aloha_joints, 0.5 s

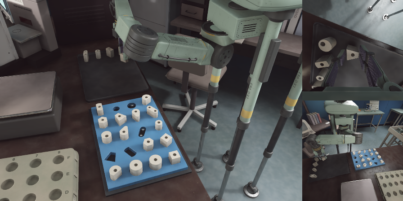R joints -19 110 80 115 68 90 62, 539 -286 46, 0 -1 -100, -34 94 0, 39. Torso joints 603. Base. Camera 753 801 659, -23 -73 -64, -95 31 0
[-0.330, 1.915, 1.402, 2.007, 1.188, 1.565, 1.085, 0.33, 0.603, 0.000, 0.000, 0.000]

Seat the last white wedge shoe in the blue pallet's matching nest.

[-0.330, 1.912, 1.406, 2.011, 1.193, 1.561, 1.083, 0.20, 0.603, 0.000, 0.000, 0.000]
